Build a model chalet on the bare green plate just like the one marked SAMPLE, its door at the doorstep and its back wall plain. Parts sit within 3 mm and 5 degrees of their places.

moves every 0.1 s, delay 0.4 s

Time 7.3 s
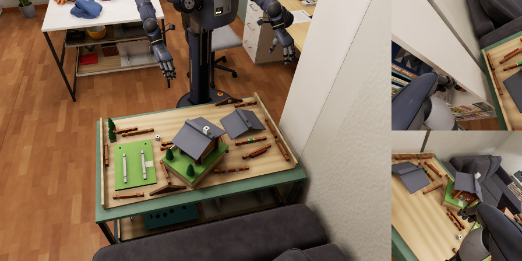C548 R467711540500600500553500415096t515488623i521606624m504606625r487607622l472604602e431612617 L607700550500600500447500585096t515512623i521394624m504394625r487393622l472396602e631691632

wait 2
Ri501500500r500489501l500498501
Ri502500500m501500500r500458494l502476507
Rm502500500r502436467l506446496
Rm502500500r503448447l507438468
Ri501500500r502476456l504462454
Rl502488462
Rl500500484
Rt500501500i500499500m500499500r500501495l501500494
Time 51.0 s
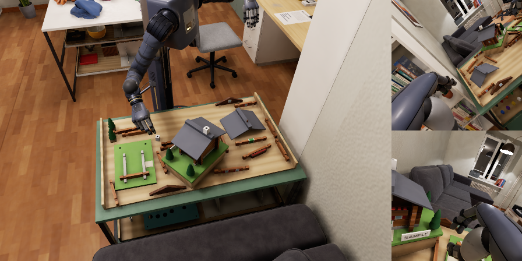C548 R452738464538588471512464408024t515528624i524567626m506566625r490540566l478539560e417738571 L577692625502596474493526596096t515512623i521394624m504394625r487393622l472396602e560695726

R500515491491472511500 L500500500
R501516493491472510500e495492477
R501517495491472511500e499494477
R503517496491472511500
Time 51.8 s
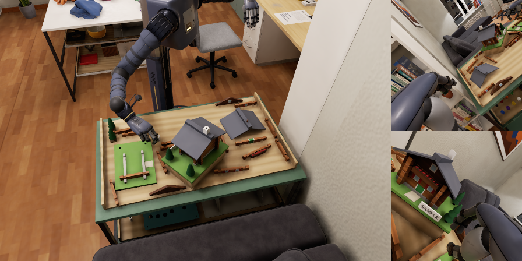C548 R450749456526594479579467448024t515528624i524567626m506566625r490540566l478539560e403726552 L576692625502596474493526596096t515512623i521394624m504394625r487393622l472396602e560695726

R507521500489474513500
R507521500489475510500
R507520500490478507500
R507519499491482504500
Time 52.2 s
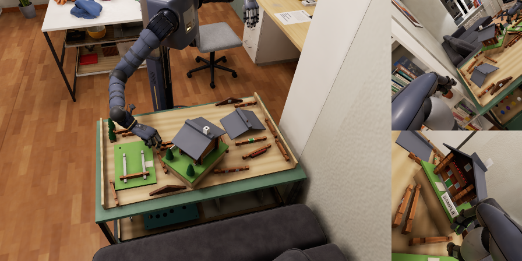C548 R452757455517596477597480489024t515528624i524567626m506566625r490540566l478539560e402722542 L576692625502596474493526596096t515512623i521394624m504394625r487393622l472396602e560695726

R507516499493488502500
R506513500496494501500
R504507500499498500500
hold
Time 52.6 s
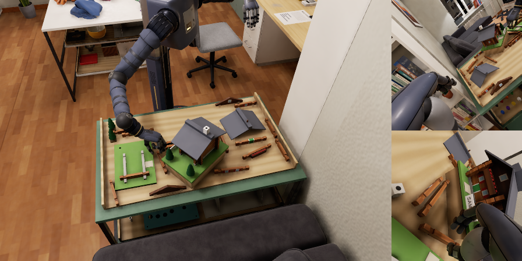C548 R455766455513593467596496527024t515528624i524567626m506566625r490540566l478539560e404720535 L577692625502596474493526596096t515512623i521394624m504394625r487393622l472396602e560695726

hold
R499500500500500500500
hold
R500501500
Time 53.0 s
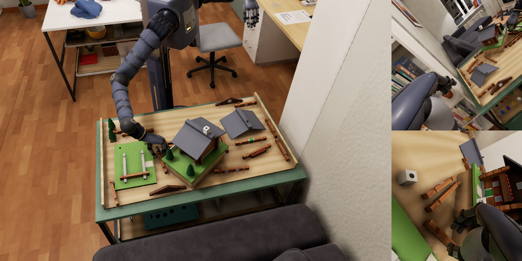C548 R457771454515591462592500539024t515528624i524567626m506566625r490540566l478539560e406722534 L577692625502597474493526596096t515512623i521394624m504394625r487393622l472396602e560695726

R500506501
R500511501
R499514500
R500514500t500503501i500495500m500496500
R500512500i500494500m500495500
R500507500t500504500i500494499
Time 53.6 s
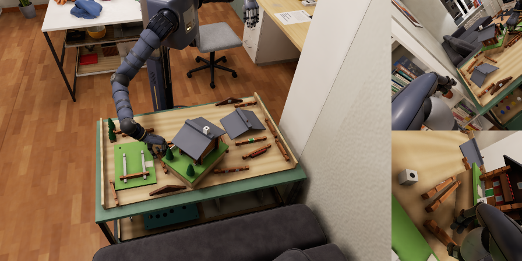C548 R457773454516591463592500539024t515528624i524567626m506566625r490540566l478539560e406722534 L577692625502597474493526596096t515512623i521394624m504394625r487393622l472396602e560695726

R500503500t500505500i500493500m500495500
Rt500505500m500495500
Rt500505500m500495500
Rt500501499i499498499m500500499
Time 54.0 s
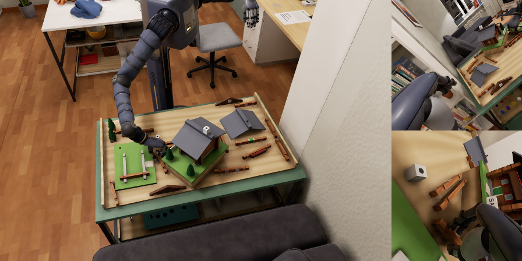C548 R457779454516591463592500539019t515529625i524563626m506563625r490540566l478539560e408724534 L576692625502597474493526596096t515512623i521394624m504394625r487393622l472396602e560695726

R500498500t501508497i499495498m500498498r500500499l501500499
R500492500t501514495i498493497m500495497r500500497l501500497
R500485500t502517494i498492497m500493497
R497484501500504500500i498491497r500500497
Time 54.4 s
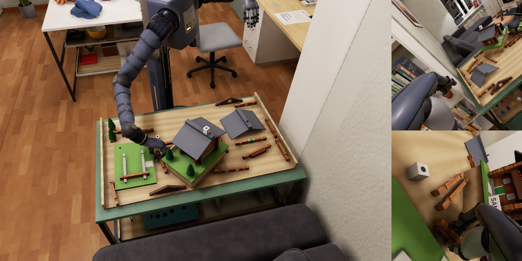C548 R457779454516591463592500539010t515533625i524558626m506559625r490540566l478539560e408724534 L576692625502597474493526596096t515512623i521394624m504394625r487393622l472396602e560695726

R495486502499510500500r500500497l501500497
R491486503499517500500
R488485504499523501500m499493497r500500497
R487484504498528503500r500500497l500500498
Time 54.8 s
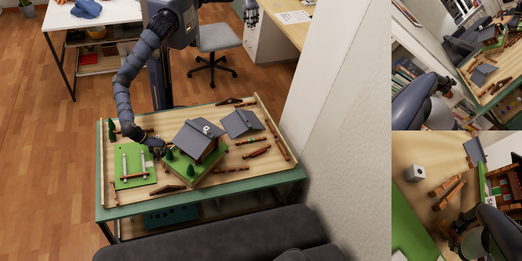C548 R457776454516591463592500539008t515535624i524557625m506558624r490540563l479539557e407723534 L576692625502597474493526596096t515512623i521394624m504394625r487393622l472396602e560695726

R487485504498530504500
R487488504499530505500
R486492503499530504500r499501498l500501498
R486495502500531503500
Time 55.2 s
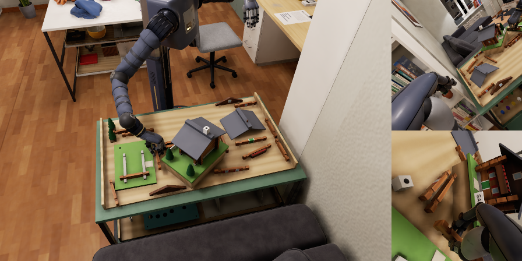C548 R453770455506591459599501516007t515535624i524557626m507558624r491540560l480539555e403723542 L576692625502597474493526596096t515512623i521394624m504394625r487393622l472396602e560695726

R486497502500531501500
R486500502499531499500
R486503501498531498500r500502499l500501499
R486504501497531496500e531525515
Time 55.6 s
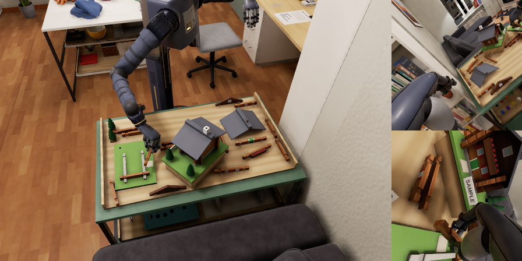C548 R446765457481590460596508472007t515535624i524557626m506558624r491540558l479539553e402725552 L577692625502597474493526596096t515512623i521394624m504394625r487393622l472396602e560695726

R485505501496530495500e535525515
R485507501496529496500
R486509500496528497500
R487510500497524498500
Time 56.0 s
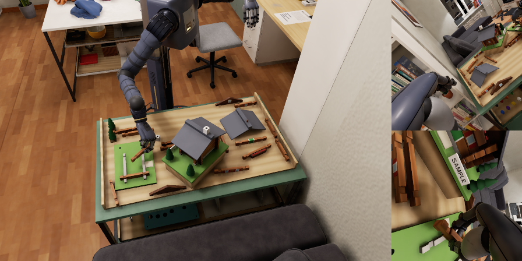C548 R439765458466590472573506432007t515535624i524557626m506558624r490541556l479540551e409733559 L576692625502597474493526596096t515512623i521394624m504394625r487393622l472396602e560695726

R489509500498519500500
R491508500499514501500
R493507500499509500500
R496504500
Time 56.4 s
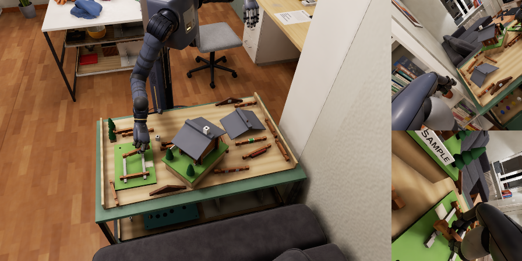C548 R433767459462591483537498407007t515535624i524557626m506558624r490543556l478541551e424742564 L576692625502597474493526596096t515512623i521394624m504394625r487393622l472396602e560695726

hold
R500500500500500501500
hold
hold
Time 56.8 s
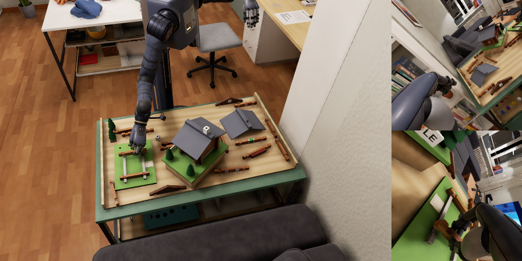C548 R429771459460591489515495401007t515535624i524557626m506558624r490543556l478541551e433746564 L577692625502597474493526596096t515512623i521394624m504394625r487393622l472396602e560695726

R500502500500499499500
R500505500499499499500
R500507500499499500500
R501508500
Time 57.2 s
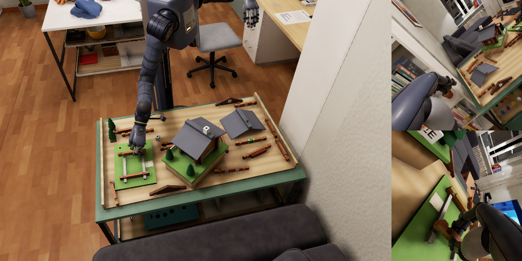C548 R428771459459591489515495401007t515535624i524557626m506558624r490543556l478541551e433746564 L576692625502597474493526596096t515512623i521394624m504394625r487393622l472396602e560695726

R500508500
R500508500
R500506500
R500505500
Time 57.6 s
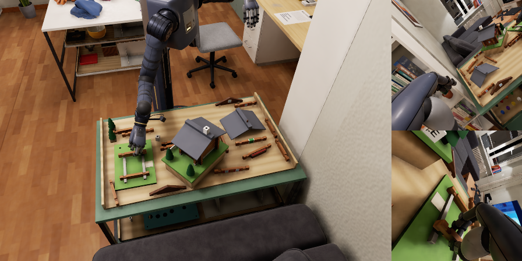C548 R428773459460591488516494401007t515535624i524557626m506558624r490543556l478541551e433746565 L576692625502597474493526596096t515512623i521394624m504394625r487393622l472396602e560695726

R500503500
hold
hold
Rt501508498i499495498m500497499
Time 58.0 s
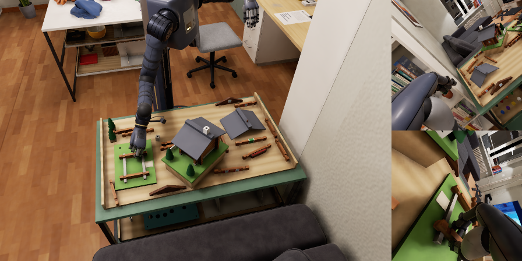C548 R429776459460591488516494401007t515535624i524557626m506558624r490543556l478541551e433746566 L577692625502597474493526596096t515512623i521394624m504394625r487393622l472396602e560695726

R500500500t501500500i500499500m500499500
R500499500t500498500i500502500m500501500
Rt500497500i500503500m500503500
R499498500t500497500i500504500m500504500
R499497500t500495500i500508500m500506500r500499502l500499501
R500493499r500497503l500498505
R501487499500500499500r500498506
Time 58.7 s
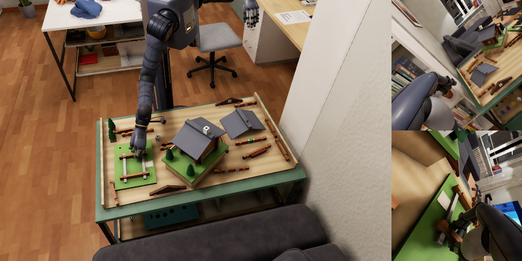C548 R429777459460591488516494401010t515533624i524558626m506559625r490543556l478541551e434746566 L577692625502597474493526596096t515512623i521394624m504394625r487393622l472396602e560695726

R506476494500500498500m500502500r500499504
R512466489501500496500r500500503l501500502
R519456483502499495500r500500502l501500502
R524450480502499494500r500500502
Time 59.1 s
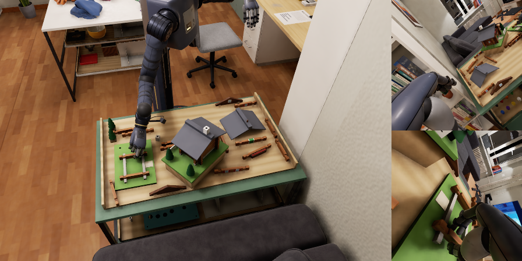C548 R428775459460591488516494401021t514529624i524565626m506565625r490541557l478540552e433746566 L576692625502597474493526596096t515512623i521394624m504394625r487393622l472396602e560695726

R528447479502500493500r500500502l500500502
R531447480502500493500r500500502l500500502
R535448481502499493500r500500502
R538450482502499492500r500500502
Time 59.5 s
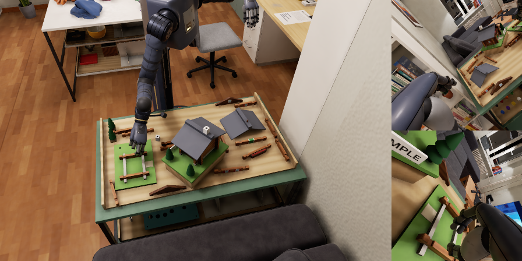C548 R433761455464593489516494402024t514528624i524566626m506566625r490540562l479539556e433745557 L576692625502596474493526596096t515512623i521394624m504394625r487393622l472396602e560695726

R541453483503499491500
R545456485503499491500
R549461488503500491500
R553466492502500490500
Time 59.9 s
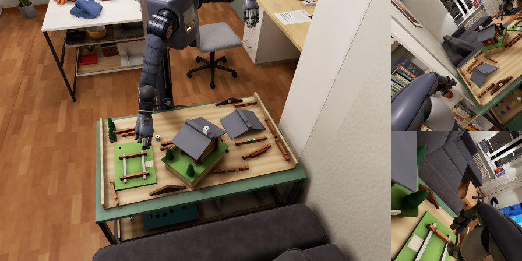C548 R445741447473596490516495402024t514528624i524567626m506567625r490540564l478539559e437741534 L576692625502596474493526596096t515512623i521394624m504394625r487393622l472396602e560695726

R557472496502499490500
R560479499502499491500
R562487503502499491500
R563494507502499492500l500500501
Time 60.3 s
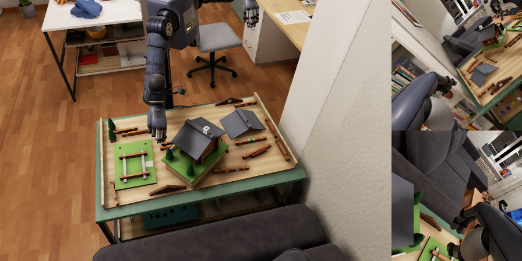C548 R467720439487599495517497401024t514528624i524567626m506567625r490540566l478539559e448731514 L576692625502597474493526596096t515512623i521394624m504394625r487393622l472396602e560695726

R563500511502499493500
R562505514502499494500
R561511518501499495500
R559517521500499496500
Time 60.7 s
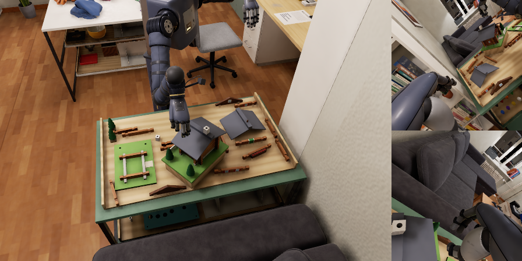C548 R493711439500600498518498402024t514528624i524567626m506567625r490540566l478539559e462725506 L576692625502597474493526596096t515512623i521394624m504394625r487393622l472396602e560695726

R556522524500499497500
R553526526501499498500
R550530528501499498500
R546534530500499497500
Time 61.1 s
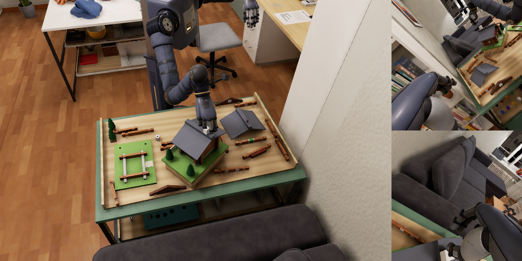C548 R520712445509600501519499402024t514528624i524567626m506567625r490540566l478539560e477724508 L577692625502597474493526596096t515512623i521394624m504394625r487393622l472396602e560695726

R541538532500499497500
R537542533501500498500
R534545532501500497500e501515527
R531548531501499497500e491513517
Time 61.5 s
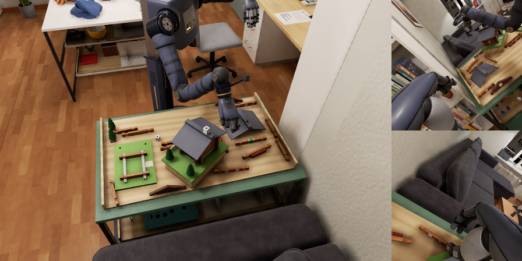C548 R541722454511599502520499402024t514528624i524567626m506567625r490540566l478539560e488729517 L577692625502597474493526596096t515512623i521394624m504394625r487393622l472396602e560695726

R526550528501499497500e486511510
R521551523501499497500e486509507
R515547517501500497500e489508508
R510539511501500497500e491505505
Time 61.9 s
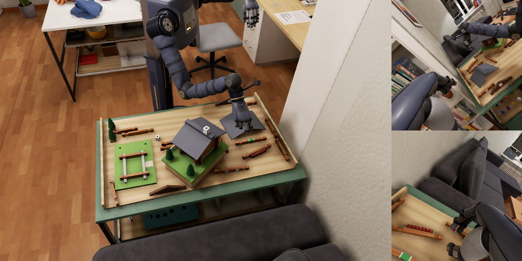C548 R561741469515599503520499402024t514528624i524567626m506567625r490540566l478539560e491736530 L577692625502597474493526596096t515512623i521394624m504394625r487393622l472396602e560695726

R507528507e494503501
R503519503e495500496
R501510501e496499496
hold
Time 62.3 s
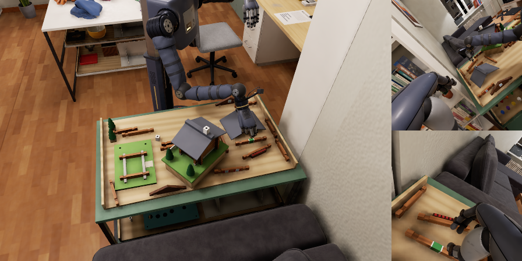C548 R571762479519598504521500402024t514528624i524567626m506567625r490540566l478539560e486739534 L576692625502597474493526596096t515512623i521394624m504394625r487393622l472396602e560695726

hold
hold
hold
R500500499
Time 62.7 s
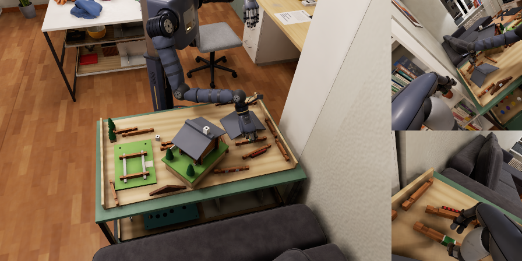C548 R573772481521598505521500402024t514528624i524567626m506567625r490540566l478539560e483740533 L577692625502596474493526596096t515512623i521394624m504394625r487393622l472396602e560695726

R500499498
hold
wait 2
R500506502
R500512504500499501500
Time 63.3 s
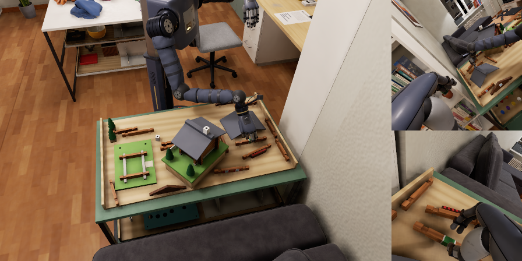C548 R573772481521598505521500402024t514528624i524567626m506567625r490540566l478539560e483740533 L577692625502597474493526596096t515512623i521394624m504394625r487393622l472396602e560695726

R500516503
R500515501t501503501i500495500m500497501
R500512500t501504500i500494499m500496500
R500508500t500504500i500493499m500495500
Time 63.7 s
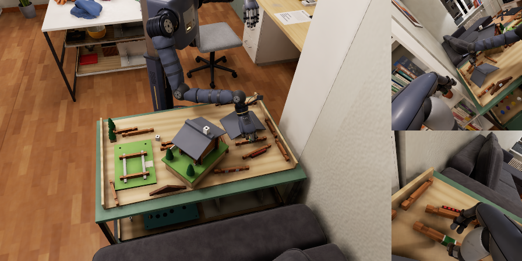C548 R573773482520598505522500402024t514528624i524567626m506567625r490540566l478539560e483740533 L577692625502597474493526596096t515512623i521394624m504394625r487393622l472396602e560695726

Rt500505500i500494500m500495500
Rm500495500
Rt500504500i500496500m500495500
Rt500501500i499498500m500499500
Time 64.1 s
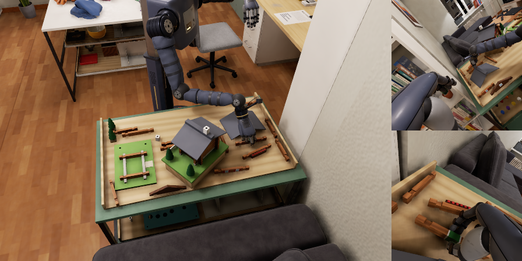C548 R573779482520598505522500403017t515530624i524562625m506564625r490540566l478539560e483740534 L577692625502597474493526596096t515512623i521394624m504394625r487393622l472396602e560695726

R500499500t501507497i499496498m500498498r500500499l501500499
R500491500t501514495i498493497m500495497r500500497l501500497
R499482499t502517494i498492497m500493497
R497476491r500500497l501500497
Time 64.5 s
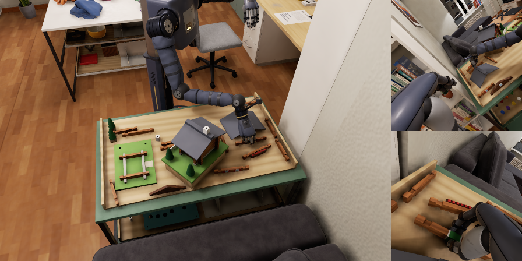C548 R573779482520598505522500403010t515533625i524558626m506558626r490540566l478539560e483740535 L577692625502597474493526596096t515512623i521394624m504394625r487393622l472396602e560695726

R494473482i499491497m499493497r500500497l501500497
R488467471
R482462463r500500497l500500498
R476460457i498492497r500500497l500500498
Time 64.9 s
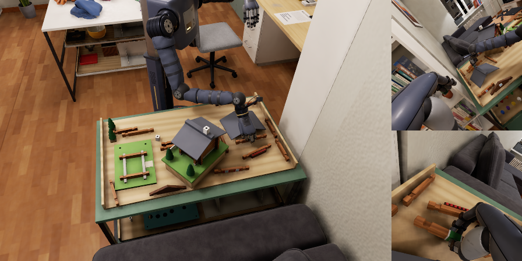C548 R573774482520598505522500403007t515535624i523557625m507558625r490540563l479539557e483740534 L577692625502597474493526596096t515512623i521394624m504394625r487393622l472396602e560695726

R474460456
R471461456500501500500r500501498l500501498e489483470
R470462456500502500500
R467463456500505500500
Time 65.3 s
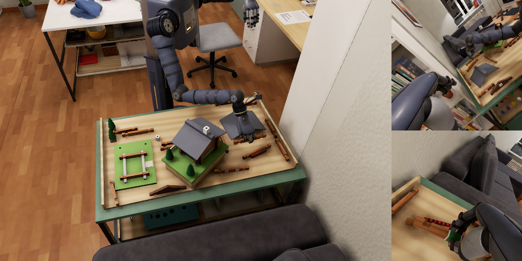C548 R567760468520598505522500403007t515535624i524557625m506558625r490540560l479539554e482737527 L577692625502596474493526596096t515512623i521394624m504394625r487393622l472396602e560695726

R466465457500508500500r499501499l500501499
R462468458500510500500
R459470459500512500500
R455474461500514500500r500501499l500501499
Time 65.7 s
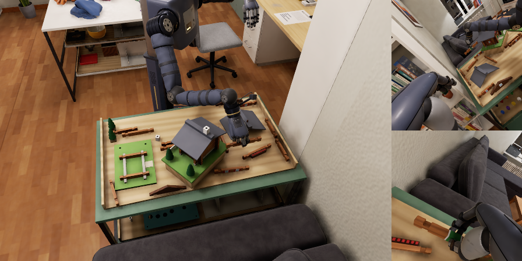C548 R554743449520598504520500402007t515535624i524557625m506558625r491541558l479540552e478730514 L577692625502596474493526596096t515512623i521394624m504394625r487393622l472396602e560695726

R451479464501517500500
R445486469502520499500
R441493475502523499500
R439502483502525499500
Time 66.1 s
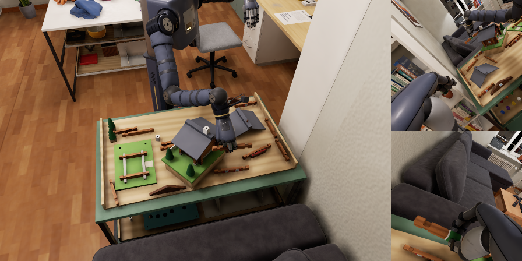C548 R537730431521598501504500400007t515535624i524557625m506558625r490541557l478541552e475722505 L577692625502596474493526596096t515512623i521394624m504394625r487393622l472396602e560695726

R438509491501526499500e475507503
R438516499500527500500
R439521506500527500500
R442525512499526501500
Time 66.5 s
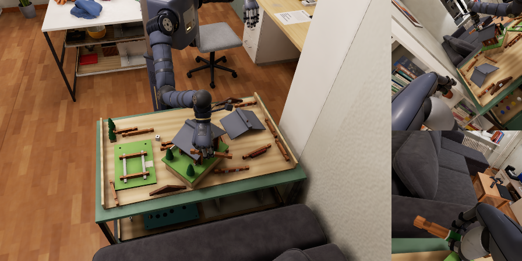C548 R513725419522597497473504404007t515535624i524557625m506558625r490542556l478542551e468717500 L577692625502596474493526596096t515512623i521394624m504394625r487393622l472396602e560695726

R444528517499525503500
R446530521499524503500
R448532524499522503500e479521527
R450534527500521504500e480519528
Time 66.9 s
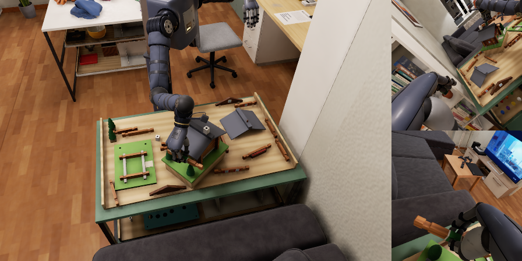C548 R486732419521597489438505421007t515535624i524557625m506558625r490542556l478542551e458723504 L576692625502597474493526596096t515512623i521394624m504394625r487393622l472396602e560695726

R452535528500521504500e484518530
R455535529500519503500e487517531
R460535529500517502500e489516530
R467532525500514501500e492513526
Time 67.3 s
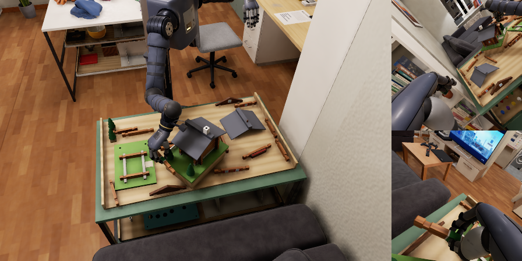C548 R463745428512597482415501447007t515535624i524557625m506558625r490542556l478542551e449732515 L577692625502597474493526596096t515512623i521394624m504394625r487393622l472396602e560695726

R475528521500511501500e495509522
R484522515501507501500
R490515510
R496508505
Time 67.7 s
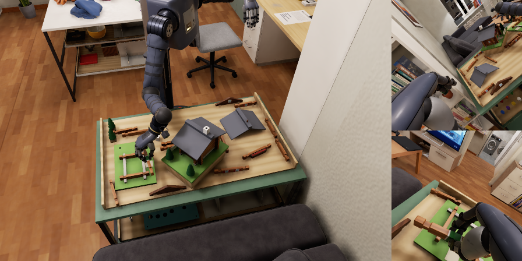C548 R444759440504598479404498472007t515535624i524557625m506558625r490542556l478542551e443740528 L576692625502597474493526596096t515512623i521394624m504394625r487393622l472396602e560695726

hold
hold
hold
hold
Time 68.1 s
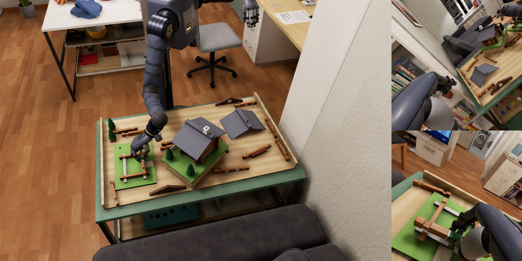C548 R437768445501598480402497480007t515535624i524557625m506558625r490542556l478542551e441743536 L577692625502597474493526596096t515512623i521394624m504394625r487393622l472396602e560695726

hold
hold
R500500501
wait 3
R500502500499503499500
R501504501498505499500
R501506501
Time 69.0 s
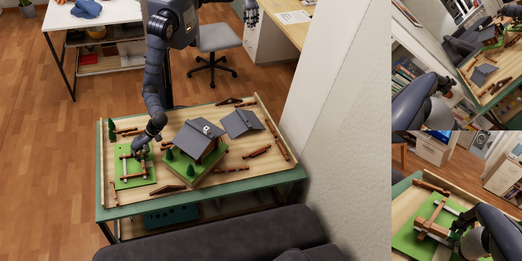C548 R438768446501598480402497480007t515535624i524557625m506558625r490542556l478542551e441743536 L577692625502597474493526596096t515512623i521394624m504394625r487393622l472396602e560695726

R500507500500502500500
R500507500500501500500
R500507500
R500507500
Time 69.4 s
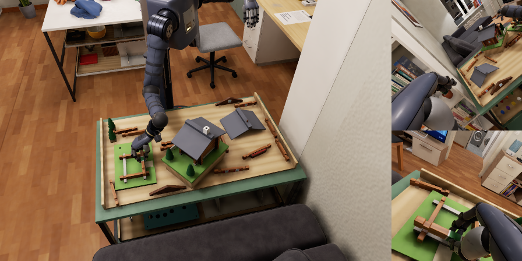C548 R438769446502598478401498483007t515535624i524557625m506558625r490542556l478542551e442743537 L576692625502597474493526596096t515512623i521394624m504394625r487393622l472396602e560695726

R500505500
R500503500
hold
hold
